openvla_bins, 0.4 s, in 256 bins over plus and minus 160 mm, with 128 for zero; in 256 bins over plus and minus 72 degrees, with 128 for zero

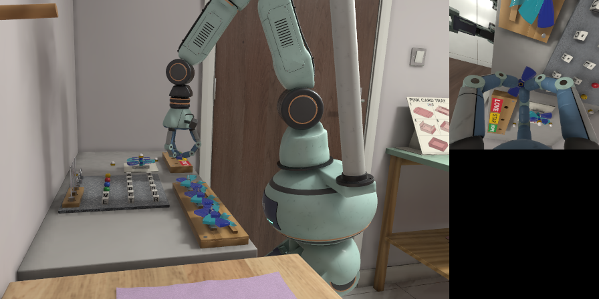R -139 24 1096, -5 98 20, -100 -4 -6, 8, tips 0 -19 132, 7 5 133, -7 4 132. Base. Camera 314, 4 -98 -19

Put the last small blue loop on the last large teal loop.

143 135 81 129 110 125 10 128 128 128 128 128 128 128 128 128 128 128 128
